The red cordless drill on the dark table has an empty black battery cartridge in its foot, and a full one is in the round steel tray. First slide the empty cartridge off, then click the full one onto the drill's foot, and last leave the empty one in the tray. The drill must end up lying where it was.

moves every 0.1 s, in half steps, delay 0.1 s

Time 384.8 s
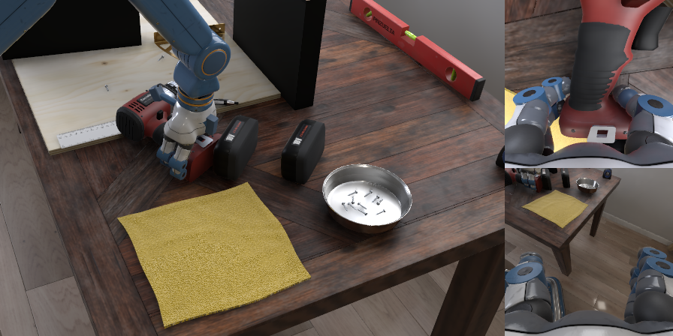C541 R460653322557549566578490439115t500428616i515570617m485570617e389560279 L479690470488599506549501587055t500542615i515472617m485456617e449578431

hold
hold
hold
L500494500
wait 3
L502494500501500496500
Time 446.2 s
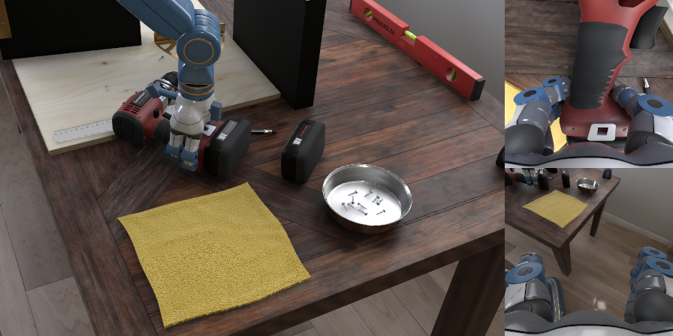C541 R460653322557549566578490439115t500428616i515570617m485570617e389560279 L482688475494600504531498595056t500542616i515471617m484456617e427584460

L505498503502496500500
hold
hold
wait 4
L502498500500500500500t500487497i500511496m501511498
Lt500500499i500501500m500501500
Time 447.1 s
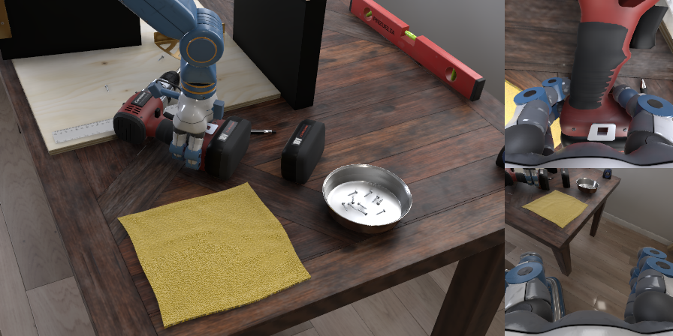C541 R460653322557549566578490439115t500428616i515570617m485570617e389560279 L482688475494600504528498596056t500542616i515471617m484456617e427584460

L500498500t500501500i500499500m500499500
Lt500501500i500499500m500499500
Lt500501500i500498500m500498500
Lt500502500i500498500m500498500
Lt500506500i500489499m500493500
Lt500507500i500482499
Lt500504500i500486499m500496500
Lt500499500i500491500m500501500
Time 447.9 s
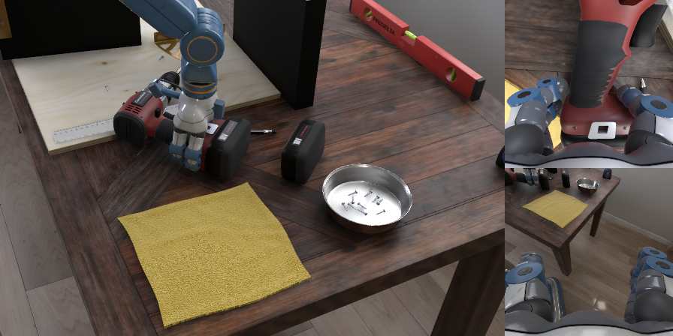C541 R460653322557549566578490439115t500428616i515570617m485570617e389560279 L483688475494600504528498596070t500549616i515462617m485450617e427584460

Li500497500m500503500
Lm500505500
hold
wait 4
L500500500
hold
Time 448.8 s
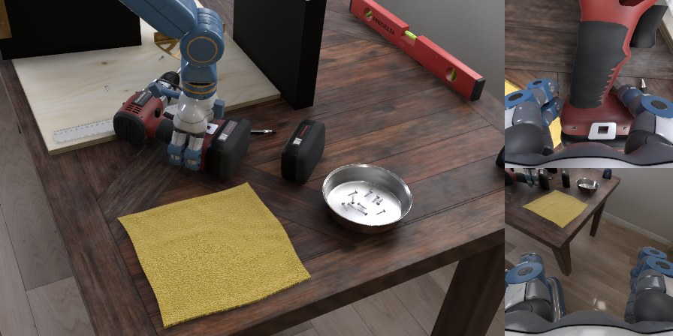C541 R460653322557549566578490439115t500428616i515570617m485570617e389560279 L482688475494600504528498596072t500548616i515454617m485453617e427584460

hold
L498488500t500505500i500494500m500495500
L498472500t500511500i500489500m500489500
L500456502500502498500t500516500i500484500m500484500
L503450504497504494500t500518500i500481500m500482500
L503458506492508487500t500513500i500486500m500486500
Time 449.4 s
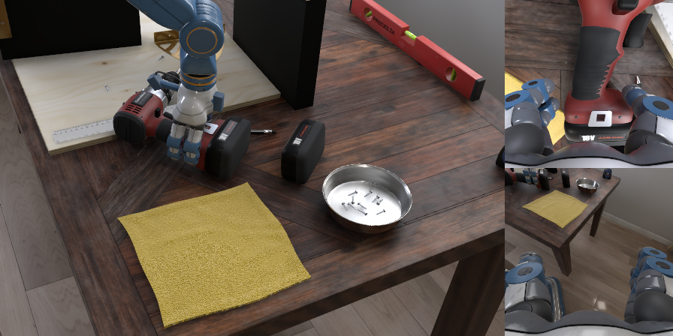C541 R460653322557549566578490439115t500428616i515570617m485570617e389560279 L482683475495600504528498596088t500556616i515446618m485445618e426581459

L503472508489512479500t500508500
L505484509489516477500i500495499m500495499
L505490509489516477500t500503500m500497500
L505494509487514478500i500498500
L503494510487514478500e463514525
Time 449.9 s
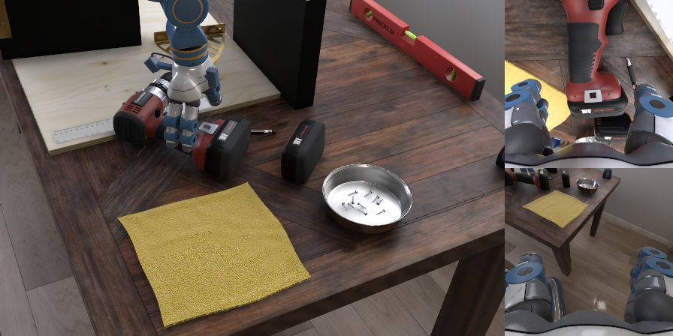C541 R460653322557549566578490439115t500428616i515570617m485570617e389560279 L484675477512599495539500592114t500570616i515430617m485430617e417577460

L503492510489516477500t500501500e461518528
L505492509489516477500m500501500
L505494509489516477500
L505494509489514479500
L503494508492512483500
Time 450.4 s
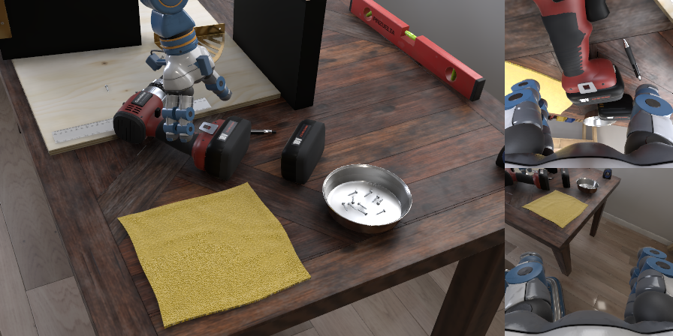C541 R460653322557549566578490439115t500428616i515570617m485570617e389560279 L485674480531593481552500585114t500572616i515429617m485430618e407582467

L503496506494508487500
L503498504495504491500
L500498502497502496500
hold
hold
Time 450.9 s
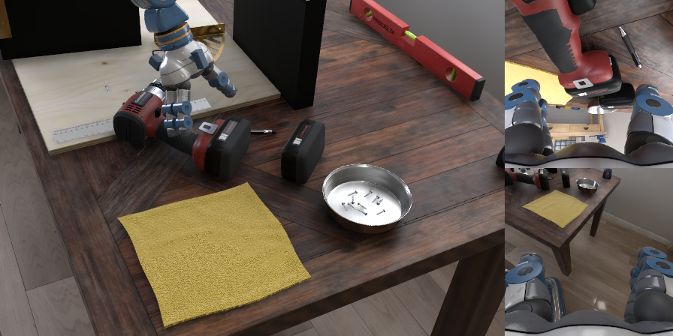C541 R460653322557549566578490439115t500428616i515570617m485570617e389560279 L486673481539588473558499581114t500572616i515429617m485430617e402587471

hold
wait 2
L504510497
L507518495
L511526494498498500500
L513528492
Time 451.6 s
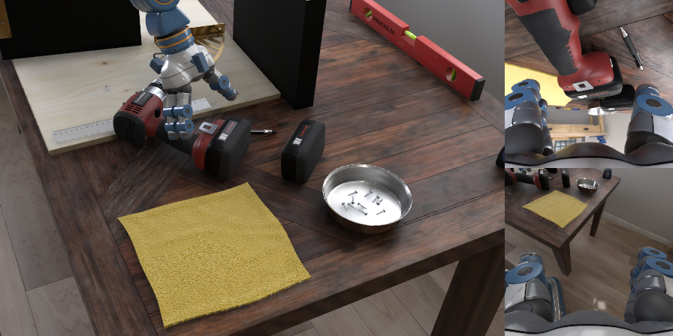C541 R460653322558549566578490439115t500428616i515570617m485570617e389560279 L486675481539588474558499581114t500572616i515429617m485430617e403588471

L511528492
L511524492500500498500
L509522495
L509520495
L507516495
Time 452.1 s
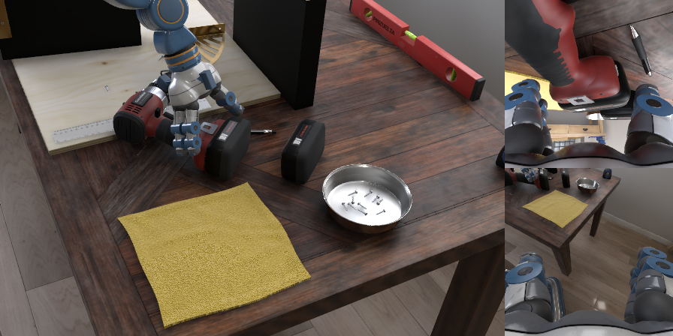C541 R460653322558549566578490439115t500428616i515570617m485570617e389560279 L490682479539588473557500582114t500572616i515429617m485430617e406593474

L503514495
L502508498
hold
hold
Li500503500m500503500
Li500509500m500509500
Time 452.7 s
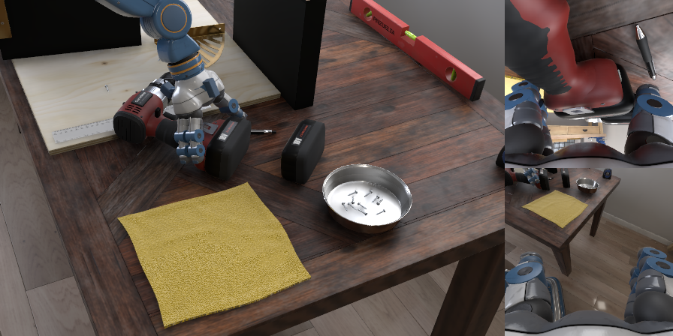C541 R460653322558549566578490439115t500428616i515570617m485570617e389560279 L491685478539588473557499582114t500573615i515429617m485430617e407595474

Li500512500m500512500
Li500510499m500511499
Lt500497502i500499500m500498500
Lt500492504i500499501m500498501
Lt500487505i500503502m500502502
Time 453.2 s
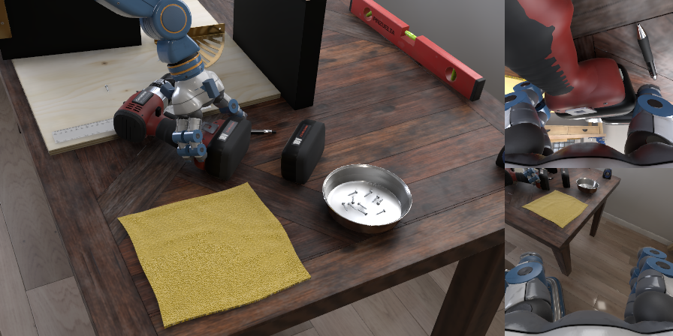C541 R460653322557549566578490439115t500428616i515570617m485570617e389560279 L491685478540588473557499582114t500573615i515436617m485437617e407595474

Lt500486505i500508503m500509503
Lt500489504i500510503
Lt500490503i500511503m500511503
Lm500511502
Lt500491503
L500500498
